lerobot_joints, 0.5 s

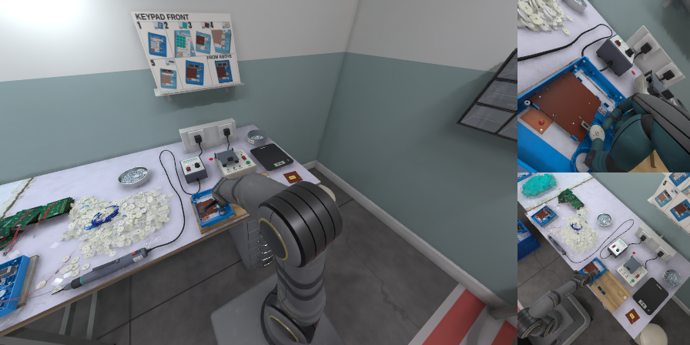R joints -24 2 -18 127 -25 15 34, 472 38 23, 1 0 -100, 100 -10 1, 9, tips 15 24 90, 15 53 92, 5 37 56. Torso joints 339. Base. Head -29 41. Camera 13 118 580, 66 -37 -65, -49 -87 0
{"j1.pos": -24.1, "j2.pos": 2.4, "j3.pos": -17.8, "j4.pos": 127.1, "j5.pos": -25.1, "j6.pos": 15.3, "j7.pos": 34.4, "grip.pos": 11, "thumb_x.pos": 15.1, "thumb_y.pos": 23.6, "thumb_z.pos": 90.3, "index_x.pos": 14.7, "index_y.pos": 53.2, "index_z.pos": 91.6, "middle_x.pos": 5.0, "middle_y.pos": 37.4, "middle_z.pos": 56.2, "t1.pos": 339.4, "forward.pos": 0.0, "left.pos": 0.0, "turn_left.pos": 0.0, "pan.pos": -29.0, "tilt.pos": 41.0}

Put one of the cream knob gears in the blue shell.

{"j1.pos": -24.0, "j2.pos": 2.6, "j3.pos": -17.7, "j4.pos": 126.9, "j5.pos": -24.7, "j6.pos": 15.4, "j7.pos": 33.9, "grip.pos": 13, "thumb_x.pos": 15.1, "thumb_y.pos": 22.1, "thumb_z.pos": 90.5, "index_x.pos": 14.7, "index_y.pos": 54.2, "index_z.pos": 91.6, "middle_x.pos": 5.0, "middle_y.pos": 37.4, "middle_z.pos": 56.3, "t1.pos": 339.4, "forward.pos": 0.1, "left.pos": -0.1, "turn_left.pos": 0.0, "pan.pos": -29.0, "tilt.pos": 41.0}
